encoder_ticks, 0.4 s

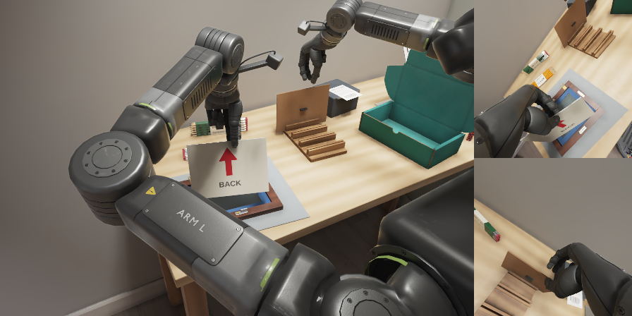R joints 112 33 -98 59 81 -69 36, 698 -267 173, -6 1 -100, 99 -14 -6, 17, tips 15 31 124, 23 63 125, 7 63 125, -10 40 66, -21 40 59. L joints 107 29 -82 86 90 -87 34, 531 86 170, -32 11 -94, -85 40 34, 0, tips 16 -40 124, 24 -53 125, 6 -52 125, -10 -42 56, -22 -42 51. Torso joints 210. Base. Camera -43 396 608, 70 -39 -60, -50 -87 -2
3325,2421,937,2720,2974,1262,2463,17,15,31,124,23,63,125,7,63,125,-10,40,66,-21,40,59,3268,2372,1112,3026,3071,1052,2431,0,16,-40,124,24,-53,125,6,-52,125,-10,-42,56,-22,-42,51,210,0,0,2048

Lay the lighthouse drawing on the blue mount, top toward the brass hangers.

3318,2417,933,2711,2966,1266,2476,17,15,30,124,23,63,125,7,63,125,-10,40,66,-21,40,58,3263,2356,1077,2999,3070,1033,2561,0,17,-53,119,22,-46,122,5,-46,121,-10,-42,57,-21,-42,51,211,0,0,2048
